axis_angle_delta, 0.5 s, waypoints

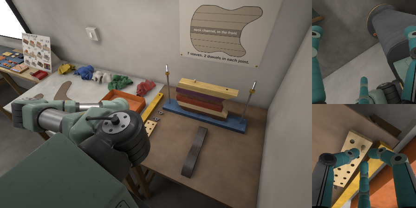R 281 -362 74, 0 0 -100, 99 16 0, 20, tips 0 -18 147, 15 9 146, -15 9 147. L 340 180 532, 0 0 -100, 0 -100 0, 142, tips 0 82 147, 71 -41 147, -71 -41 147. Base. Camera -165 -105 787, 49 -52 -70, -80 -59 -11

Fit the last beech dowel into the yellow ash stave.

right position: 0.0 -0.3 -3.0; rotation: 0.74 -0.66 -0.15 0.3; gripper: 1.9; index: 0.0 0.0 0.0; middle: 0.0 0.0 0.0
left position: 0.0 -0.1 0.0; rotation: 0.89 -0.45 -0.04 0.1
